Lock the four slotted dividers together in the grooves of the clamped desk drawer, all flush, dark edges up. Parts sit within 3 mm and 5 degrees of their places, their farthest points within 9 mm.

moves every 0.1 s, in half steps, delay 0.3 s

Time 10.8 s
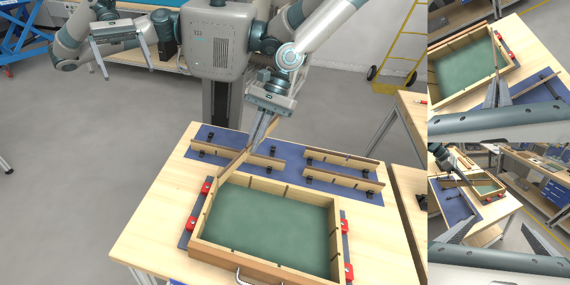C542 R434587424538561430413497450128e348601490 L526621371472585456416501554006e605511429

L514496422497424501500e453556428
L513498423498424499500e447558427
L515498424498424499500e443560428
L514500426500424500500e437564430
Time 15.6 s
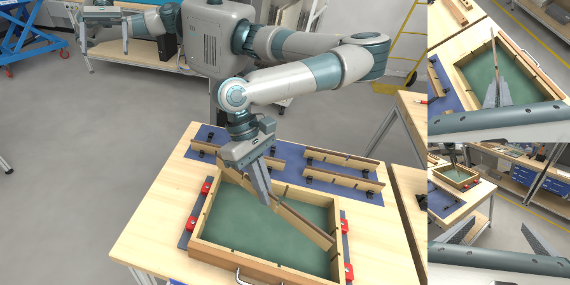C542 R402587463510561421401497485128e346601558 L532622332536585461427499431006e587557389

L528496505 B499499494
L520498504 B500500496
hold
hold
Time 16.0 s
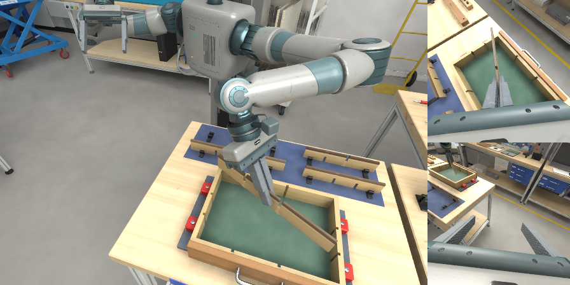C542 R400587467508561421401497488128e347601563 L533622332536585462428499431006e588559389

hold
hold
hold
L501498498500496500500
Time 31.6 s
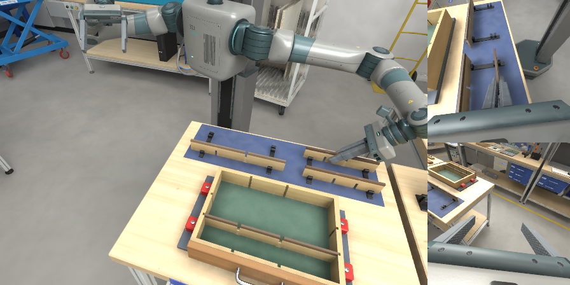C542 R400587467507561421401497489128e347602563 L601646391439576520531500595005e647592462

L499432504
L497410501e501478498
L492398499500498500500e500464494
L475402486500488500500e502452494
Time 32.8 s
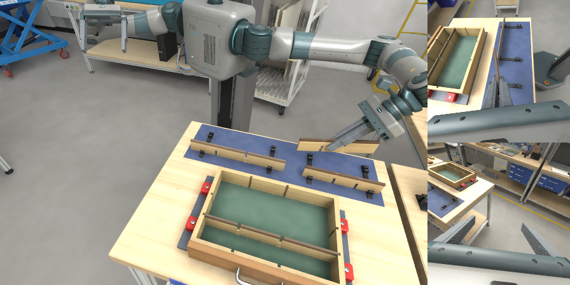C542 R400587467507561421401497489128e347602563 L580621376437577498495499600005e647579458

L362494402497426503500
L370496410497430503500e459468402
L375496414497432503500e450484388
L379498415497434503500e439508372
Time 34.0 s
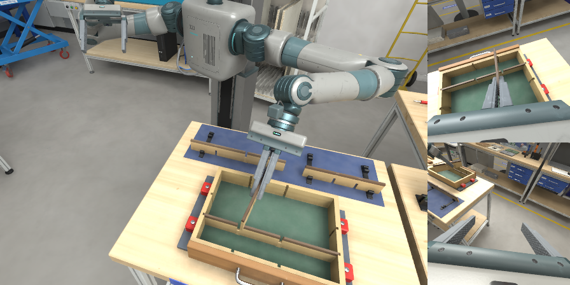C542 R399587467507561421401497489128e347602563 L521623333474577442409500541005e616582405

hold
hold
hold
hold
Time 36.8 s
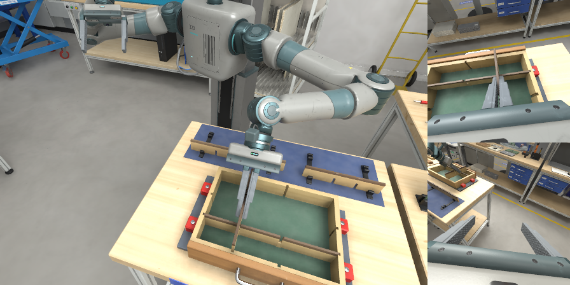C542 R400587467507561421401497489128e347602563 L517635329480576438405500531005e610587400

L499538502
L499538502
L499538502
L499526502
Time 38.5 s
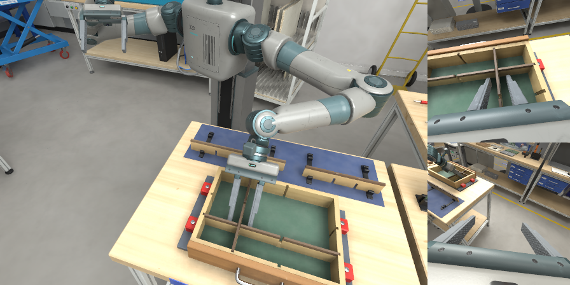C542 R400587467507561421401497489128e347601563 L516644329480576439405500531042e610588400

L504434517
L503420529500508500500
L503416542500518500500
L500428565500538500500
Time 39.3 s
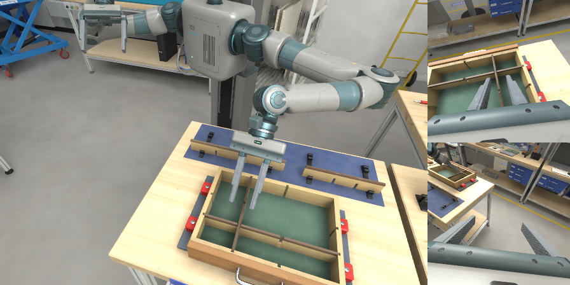C542 R399587467508561421401497489128e347602563 L517628338471576443411500545042e617582406

L491500632500596500500
L494506633502596501500
L494510635502598501500
L495514636501598503500
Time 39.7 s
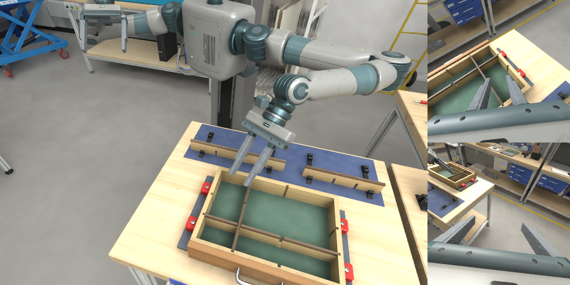C542 R400587467507561421401497489128e347602563 L516626357449577461441501580042e628576418

L498520635501596503500
L501522627501590503500
L504524614502582501500
L505520590502564501500
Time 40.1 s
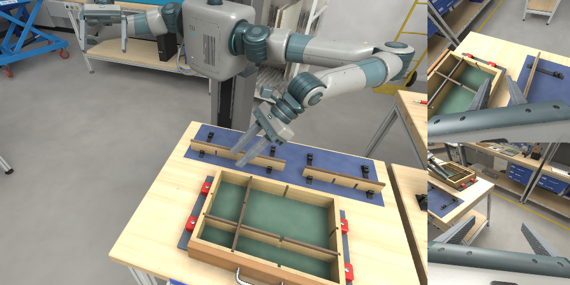C542 R400587467507561421401497489128e347602563 L515628377437577491487501599042e632573425

L504514566502546501500
L502508539502528501500
hold
hold
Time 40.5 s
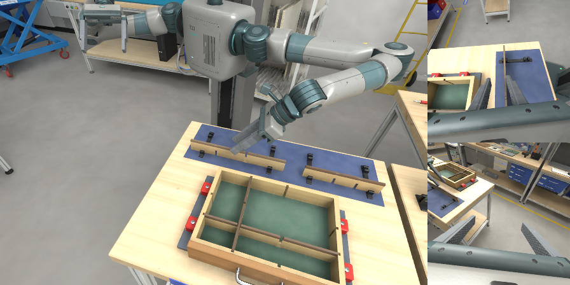C542 R399587467507561421401497489128e347602563 L516632393438577517527500596042e631574424

hold
hold
L501498503
hold
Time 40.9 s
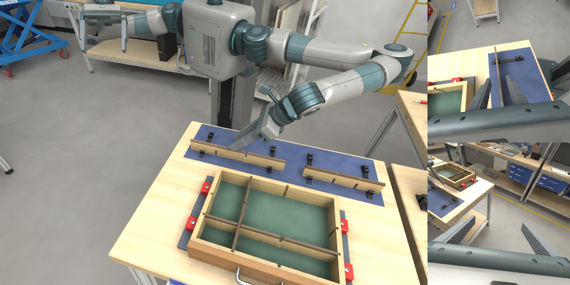C542 R400587467507561421401497489128e347602563 L516632394439576520531500595042e631575423

L499502504
L496510505
L489524506
L482540508
L477552510
L475560509
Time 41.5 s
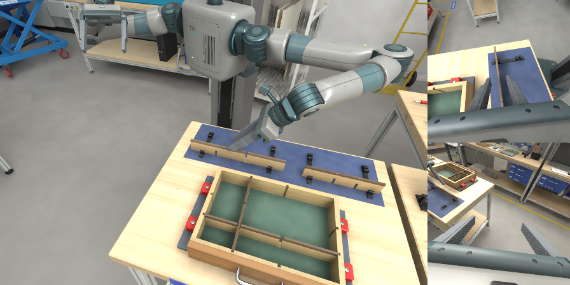C542 R400587467507561421401497489128e347602563 L515634395439576520531500595042e631575423

L477556510
L480544507
L486528507
hold
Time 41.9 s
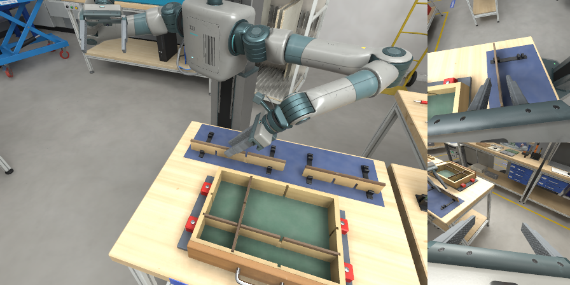C542 R399587467507561421401497489128e347602563 L512642396439576520531500595042e628576419

hold
L499500502
L499500502500500500460
L499500502500500500460
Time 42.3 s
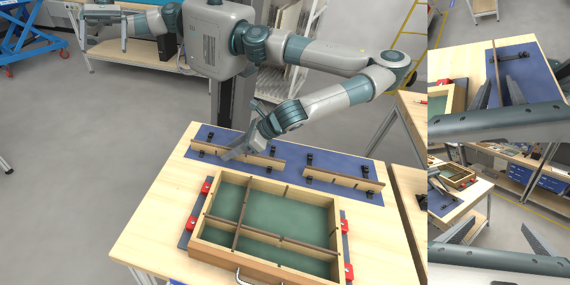C542 R400587467507561421401497489128e347602563 L510646396439576520531500595042e627577417

L501500503500500500460
L501498503498500499487
hold
hold
L501498503500500500500
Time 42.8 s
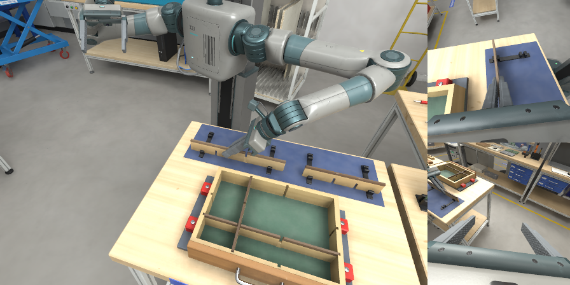C542 R400587467507561421401497489128e347602563 L510646396439576520531500595006e627577417

hold
hold
hold
L499488502
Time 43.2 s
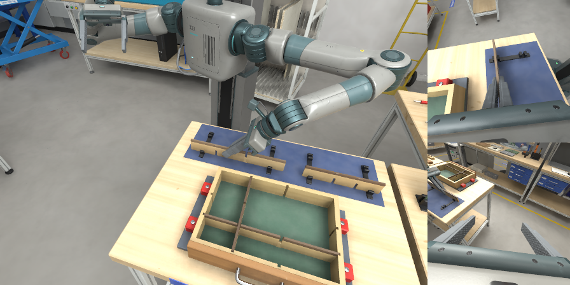C542 R400587467507561421401497489128e347602563 L510646396439576520531500595006e627577417

L499476502
L499454502
L501434503e506500507
L502412501e506500507
L503398497e503504503
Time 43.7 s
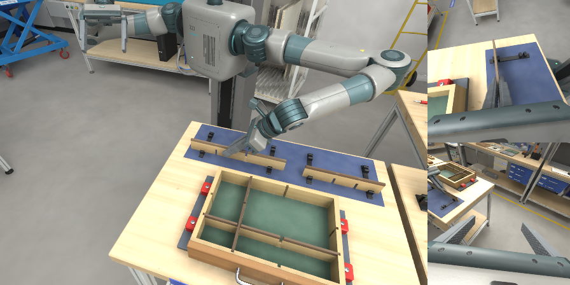C542 R400587467507561421401497489128e347602563 L510644396439576520531500595006e627577418

L509400478
L516410455
L525430415
L535450385
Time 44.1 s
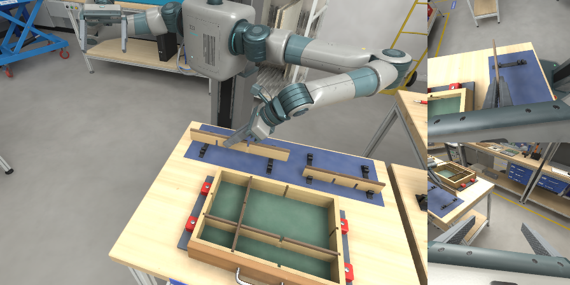C542 R400587467507561421401497489128e347602563 L510630395439577520531500595006e628577419

L544470358
L549484343
L551494333
L551502333
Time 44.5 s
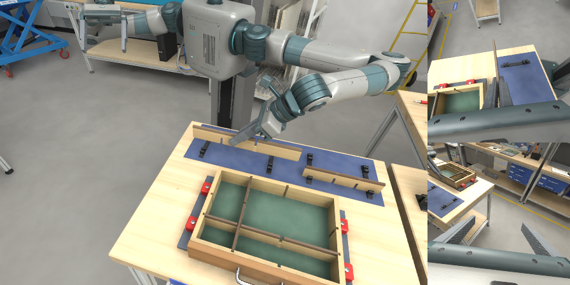C542 R399587467507561421401497489128e347602563 L515621380439576520531500595006e625578415

L549508343
L545512361
L535512391
L524510423
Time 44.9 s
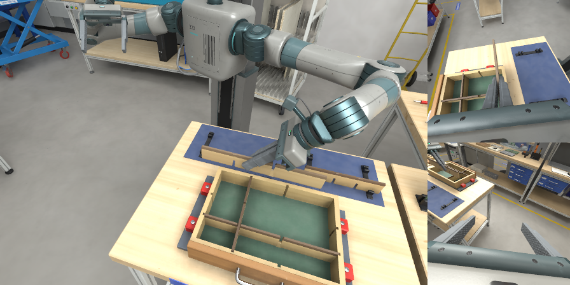C542 R400587467507561421401497489128e347602563 L523620354438576521531499595006e617581406

L513506456
hold
hold
hold
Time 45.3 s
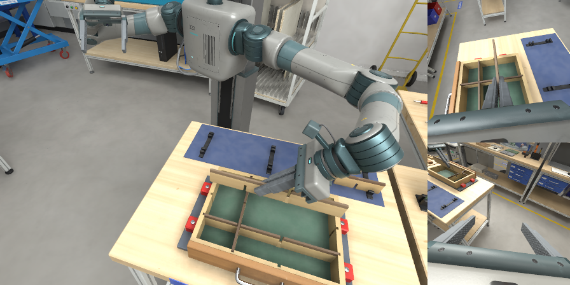C542 R400587467507561421401497489128e347602563 L528622339438576520531500595006e609584399

hold
L501504503500498500500
L502512501
L504522501
L502526501
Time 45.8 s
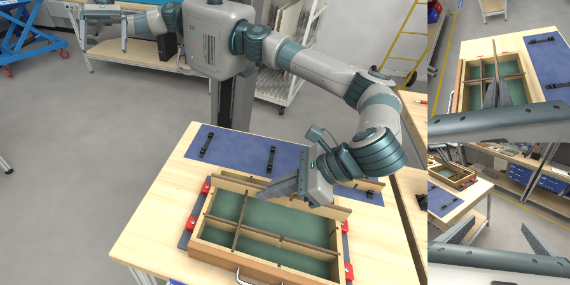C542 R400587467507561421401497489128e347602563 L528623338439577520531500595006e609584399

L501528503
L501528503
L499526504
L499522502
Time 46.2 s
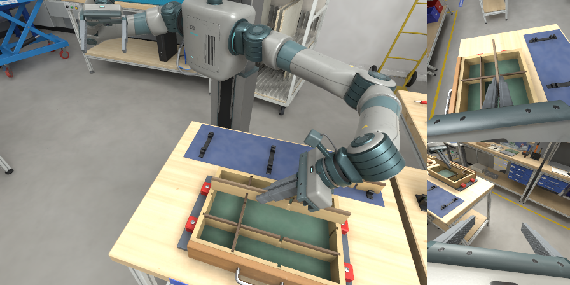C542 R400587467507561421401497489128e347602563 L528627338438576519530500595006e609585399

L499520504
L499520502
L499518502
L501516503
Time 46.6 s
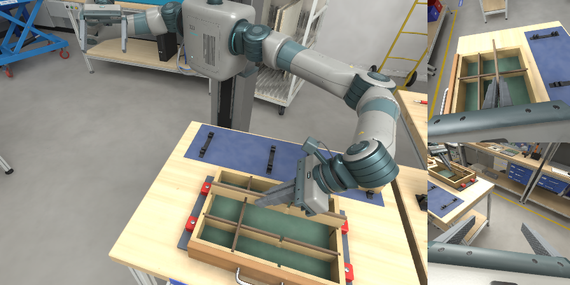C542 R400587467507561421401497489128e347602563 L528631338439576519530500595006e610585399

hold
hold
hold
L501502503
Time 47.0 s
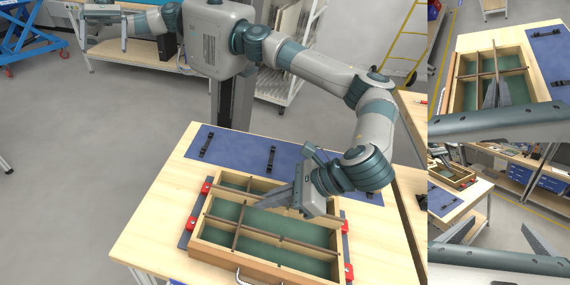C542 R400587467507561421401497489128e347602563 L528634338439577519530500595006e610586400

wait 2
L499508502
L499514504
L499520504
L499522502
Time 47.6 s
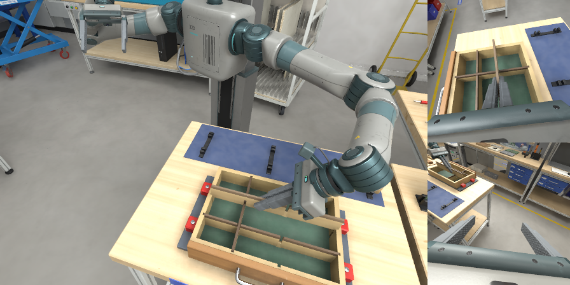C542 R399587467507561421401497489128e347602563 L528634338439577519530500595006e610586400

L499518502
hold
hold
hold
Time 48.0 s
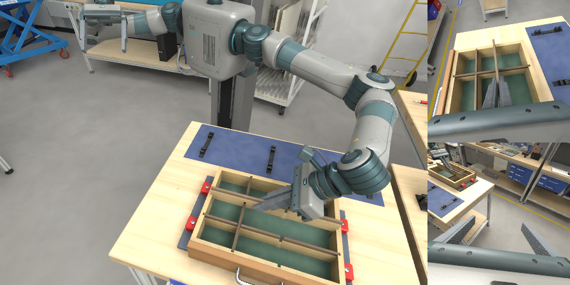C542 R400587467507561421401497489128e347602563 L528637338439577519530500595006e610586400

hold
L499508502
L499516502
L499524502
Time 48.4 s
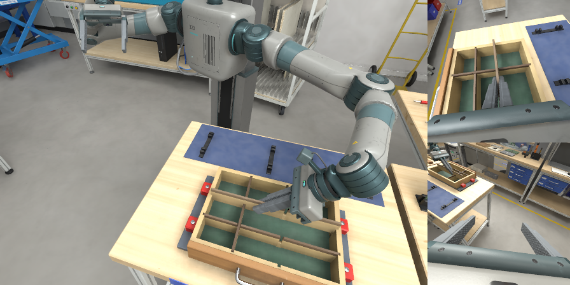C542 R400587467507561421401497489128e347602563 L528638338439576519530500595006e610586400

L499530502
L499532502
L499530502
L499524502
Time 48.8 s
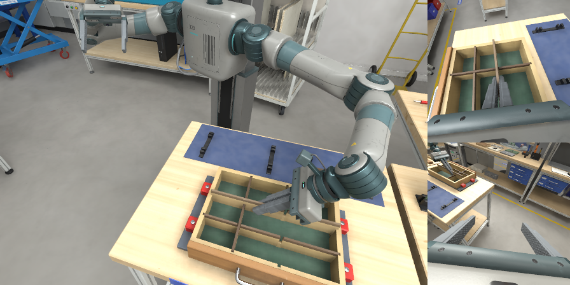C542 R400587467507561421401497489128e347602563 L528641338439577519530500595006e610587400

hold
hold
hold
hold
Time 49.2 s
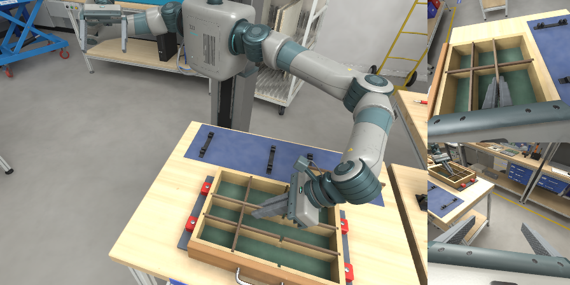C542 R400587467507561421401497489128e347602563 L528644338439577519530500595006e610588399

L499504502500500500537
L499500502
L499494502
hold
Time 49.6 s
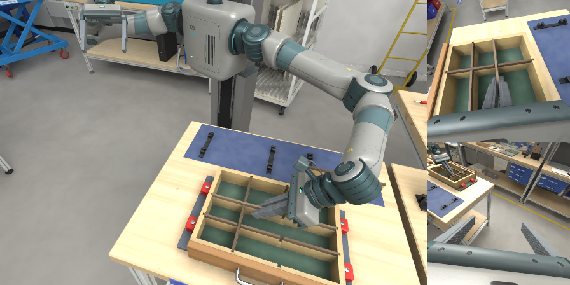C542 R399587467507561421401497489128e347602563 L528645338439577519530500595020e609588399

hold
L500492504
L501488503
L504478501
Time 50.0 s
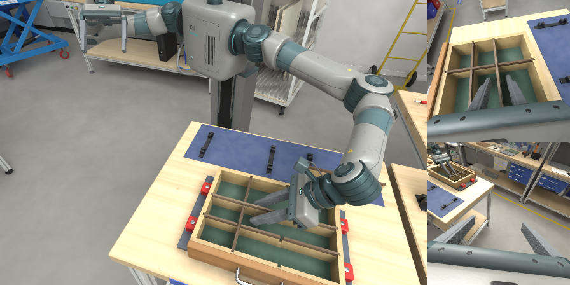C542 R400587467507561421401497489128e347601563 L528644338439577519530500595043e610588400

L508458501
L512440498500498500500
L519424497500494500500
L526420495500486500500
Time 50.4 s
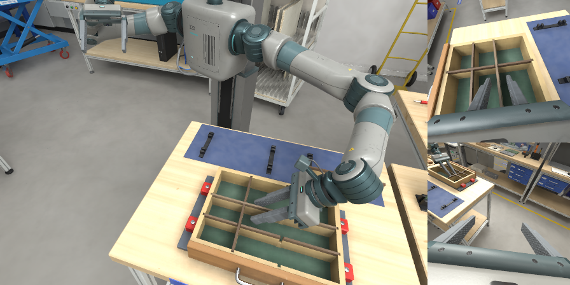C542 R400587467507561421401497489128e347602563 L528642338439577519530500595043e610587400

L535428493500470500500
L544442492500454500500
L553460491500436500500
L561474492500424500500e584462587
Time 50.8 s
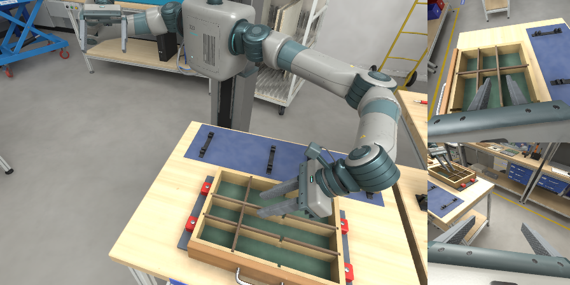C542 R399587467507561421401497489128e347602563 L532631336438577515524500597043e613584402

L566486492499416502500
L569490495499412502500
L570494498499410502500
L573496501500410500500
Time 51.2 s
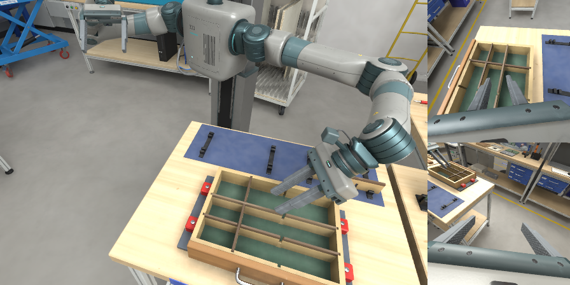C542 R400587467507561421401497489128e347602563 L541626334437577492487500599043e625578414

L571496505500412500500e546448585
L572496509500412500500e532444571
L570496513499414502500e523446561
L569496517499414502500e517452550
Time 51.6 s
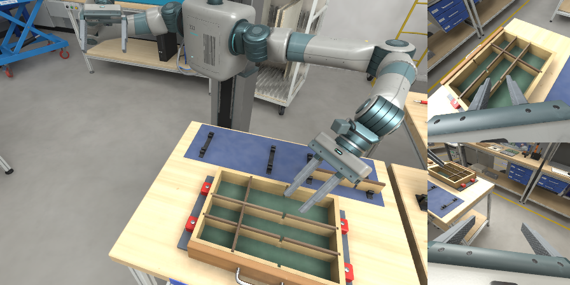C542 R400587467507561421401497489128e347602563 L552626334448577463443500582043e634570429

L569498521499412502500e510466534
L572498524497410501500e506480522
L574500530497410501500e503492510
L575500532497408501500e498502495
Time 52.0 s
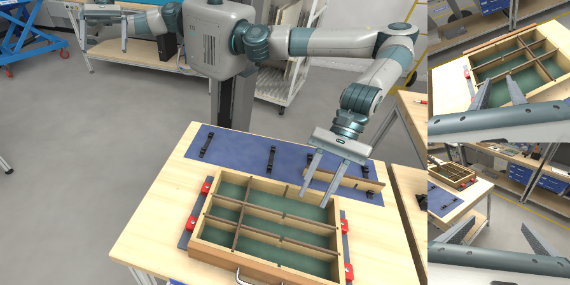C542 R400587467507561421401497489128e347602563 L563626336470577444412500548043e638563438

L575502538497408501500e492506482
L575504543497408501500e490514472
L573506549498408499500
L571506554498408499500
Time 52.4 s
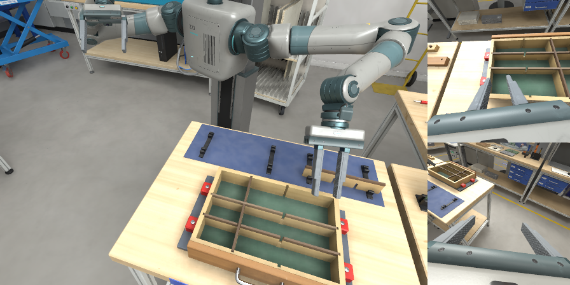C542 R400587467507561421401497489128e347602563 L574627341499577436400500502043e638562439

L568508562500408500500
L568510566500408500500
L566514572500408500500
L562514576501408498500
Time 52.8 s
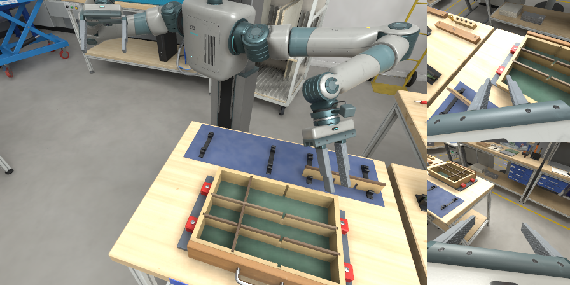C542 R400587467507561421401497489128e347602563 L585628348529576442411499455043e636564434

L556514576503414499500
L547514570503424499500
L537510558503440499500
L528508543501456498500e490502483
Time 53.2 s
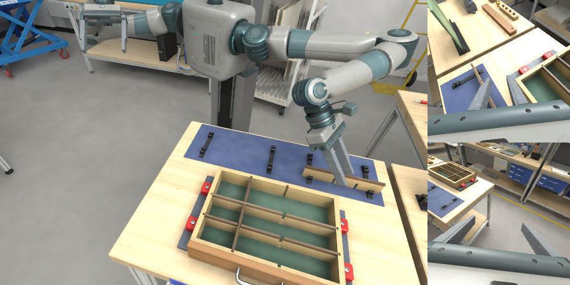C542 R400587467507561421401497489128e347602563 L595630359552576462442499419043e633567427

L517504528501472498500e492494488
hold
hold
hold
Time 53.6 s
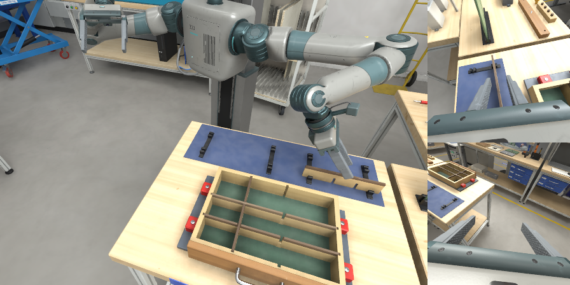C542 R400587467507561421401497489128e347602563 L600632366561576478467500406043e631568425

hold
L504504501
L506512500e500492500
L516528498e499482502
L521540496499500502500
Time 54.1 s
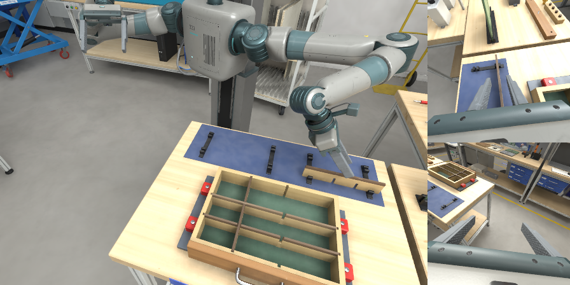C542 R400587467507561421401497489128e347602563 L600632367561576480469500405043e631567424

L526550495
L526554495
L523546496
L518534498
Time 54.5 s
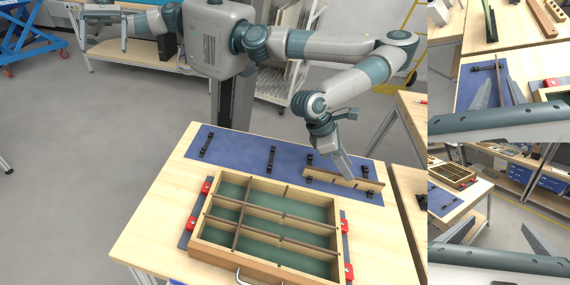C542 R400587467507561421401497489128e347602563 L603637366561576480469500405043e631565425

L511518500
hold
hold
L499498502500500500460
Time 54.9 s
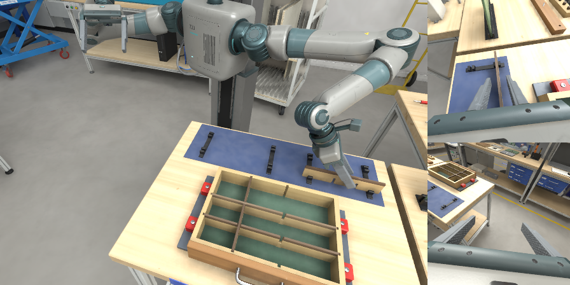C542 R400587467507561421401497489128e347602563 L606644365561577480469500405043e631564425

L499498502500500500460
L499498502500500500475
hold
hold
